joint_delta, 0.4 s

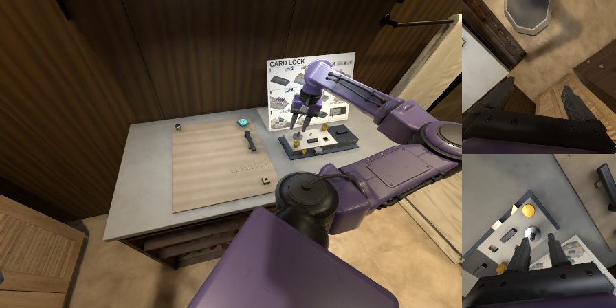R joints 76 131 104 106 -45 -110 81, 202 -649 99, 0 0 -100, 94 34 0, 36. L joints 148 49 57 115 93 109 -160, 407 189 229, 0 0 -100, 0 100 0, 94. Torso joints 697. Base. Head -53 49. Camera 96 -63 550, 39 -52 -76, -80 -60 0

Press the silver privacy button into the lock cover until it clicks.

R401349631514526480689500 B500500500
